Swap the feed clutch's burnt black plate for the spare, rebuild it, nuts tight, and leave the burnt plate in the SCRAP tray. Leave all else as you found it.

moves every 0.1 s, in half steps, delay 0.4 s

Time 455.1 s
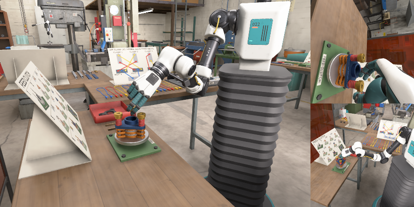C519 R481563419440579513480500402039t515520625i523574625m506574625r490541565l479540559e552560493

R500498504498464499500
R500496504500464500500
R502498505500468500500
R503496503498480499500
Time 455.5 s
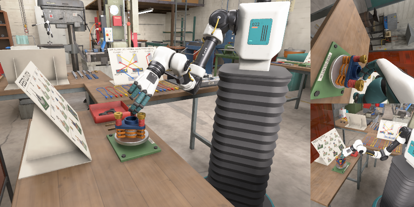C519 R480563419438579498504501400039t515520625i523574625m506574625r490540566l479539559e545560502

hold
hold
hold
Rt500506500i500495500m500495500
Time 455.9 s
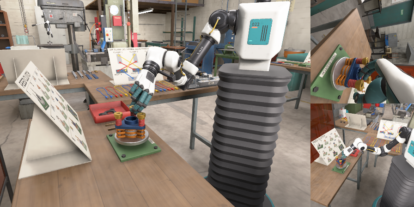C519 R480563419440579483527500404039t515520625i523574625m506574625r490540566l478539560e535557512

R500494500
Ri500495500m500495500
Rt500505500i500495500m500495500
Rt500505500i500495500m500495500
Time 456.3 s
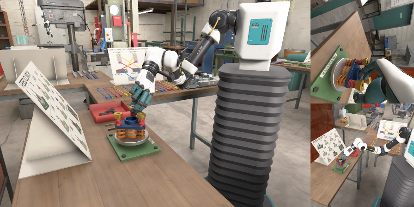C519 R480563419441579482528500404039t515520625i523574625m506574625r490540566l478539560e534556514

Rt500505500i500495500m500495500
Rt500500499i500494500m500495500
Rt500508498i500496499m500497499
Rt502524492i499489496m500490495r500500498l501501498
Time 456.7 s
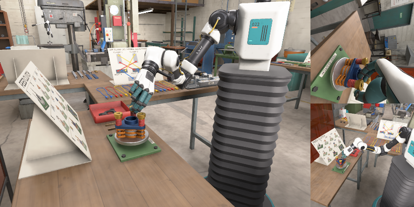C519 R480563419441579482528500404026t515526625i523567626m506567625r490540566l478539560e534556514

Rt504538484i497483493m499484492r500500497
Rt505541481i497481493m499483491l501500497
Rm499482491r500500497l501500497
Ri497481493r500500497
Rl500500498
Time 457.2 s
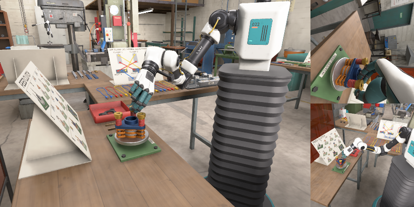C519 R480563419441579482528500404020t515528624i524564625m506563625r490540565l479539559e534556514

R505494498500502500500i496481492r500500497l500500498
R505494498500512500500
R506494496500526500500r500501497l500501498
R504494495500532500500
R504494495499532502500
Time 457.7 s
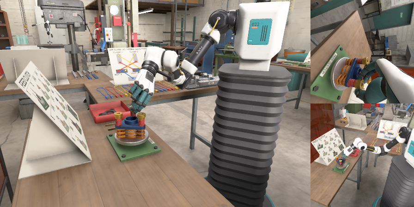C519 R480563420441579483528500404018t515530624i524563625m506564625r490540561l479539555e534556514

R503494497499522502500i498482493r500501498l500501498
hold
Rt510540481i497484494
Rr499501499l500501499
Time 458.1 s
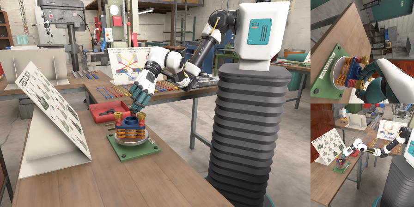C519 R480563419440579492514500401018t513529624i523562625m506563625r490541558l479540553e539559508

R503492499500502500500
R503492499500512500500t511540480r499502500
R503492497499520502500
R503492497499526502500
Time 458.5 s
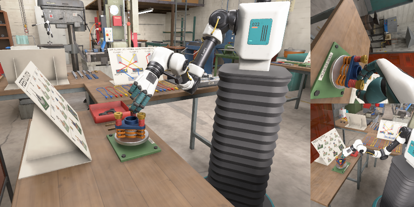C519 R480564419439579497505500400018t512529624i524561624m506563624r490541556l478541551e543560504

R503492497499524502500
R503492499500516500500
R503492499
Rt513541480
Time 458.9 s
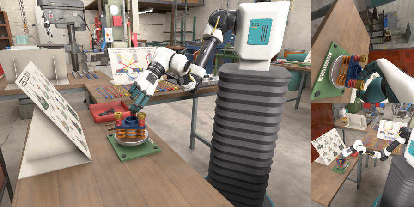C519 R480564419438579502497500400018t512529624i523561625m506563624r490543556l478542551e545560502

hold
R503492499497504501500
R503492499497512501500
R503492497499522502500
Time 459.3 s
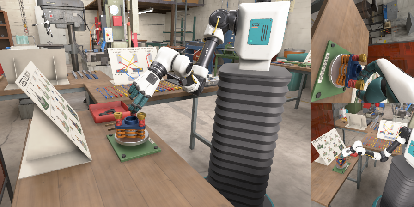C519 R480564419439579508488501401018t512529624i523561625m506563624r490543556l478542551e548561497

R501492496500526500500
R503492497500526500500
hold
R503492499499508502500t514541479
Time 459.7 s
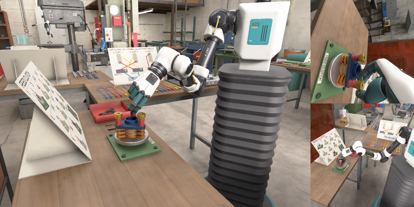C519 R480563419439579510484500401018t513529624i523561625m507563624r490543556l478542551e549561497

hold
R504492500
R504492500497504501500
R505492498498512499500
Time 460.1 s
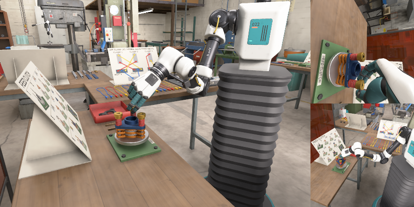C519 R480564419441579518472501404018t512529624i523561625m507563624r490543556l478542551e553560491

R503492497498520499500
R504492495499526502500
R506492496499526502500
R506492496t514541479i497482493m499483493
